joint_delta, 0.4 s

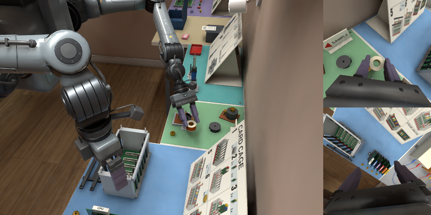R joints -14 131 19 115 -70 34 -96, 415 -402 330, 4 0 -100, 76 -65 3, 94. L joints 91 35 -119 102 -18 -12 -85, 557 28 91, 41 -56 -72, -81 -59 0, 40. Torso joints 580. Base. Camera 625 -726 825, -18 73 -66, 98 21 -3

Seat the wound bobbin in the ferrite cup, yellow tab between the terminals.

R503502501498497505498500 L500515523576438326657497 T497 B500500500
